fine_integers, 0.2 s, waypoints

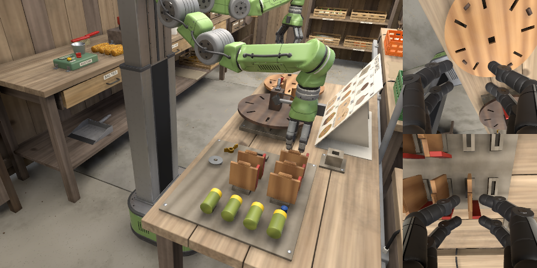R 609 -306 939, 0 0 -100, 0 100 0, 26, tips 18 -21 147, 18 21 147, -18 21 146, -18 -21 147. L 401 443 1027, -5 -13 -99, 94 -35 0, 50, tips 18 33 147, 18 -33 147, -18 -33 147, -18 33 147. Base. Camera 680 -1100 1414, -37 77 -52, 90 44 1
60929,-30641,93893,7,31385,-1,2615,1827,-2100,14654,1842,2115,14677,-1842,2104,14648,-1842,-2107,14668,40122,44258,102655,25097,17516,-1755,4954,1842,3300,14675,1842,-3255,14666,-1842,-3337,14679,-1842,3320,14696,0,0,0

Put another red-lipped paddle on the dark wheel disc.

60844,-30584,93576,-8,31399,54,2385,1827,-2049,14654,1842,2036,14675,-1842,2046,14645,-1842,-2027,14665,40124,44250,102654,25095,17545,-1670,5099,1842,3314,14674,1842,-3161,14654,-1842,-3345,14665,-1842,3273,14671,46,-40,5
